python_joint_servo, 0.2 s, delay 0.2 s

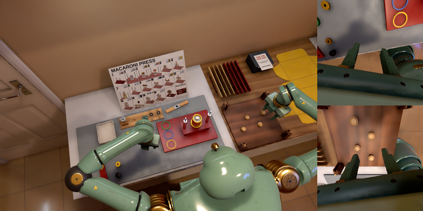R joints 130 86 -108 122 -124 121 -109, 385 -407 182, 0 0 -100, -97 -23 0, 50. L joints 132 55 -109 131 138 -101 77, 385 217 196, 0 -1 -100, -43 -90 0, 47. Torso joints 254. Base. Camera 75 193 1240, 43 -6 -90, -26 -96 -5
right.servo_j([2.276, 1.508, -1.892, 2.129, -2.167, 2.112, -1.898])
right.gripper.move(0.050)
left.servo_j([2.308, 0.964, -1.908, 2.283, 2.415, -1.757, 1.353])
left.gripper.move(0.047)
torso.move(0.254)
base.move(0.000, 0.000, 0.000)

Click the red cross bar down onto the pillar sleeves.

right.servo_j([2.276, 1.507, -1.893, 2.129, -2.169, 2.113, -1.898])
left.servo_j([2.303, 1.303, -2.001, 2.327, 2.328, -1.874, 1.336])
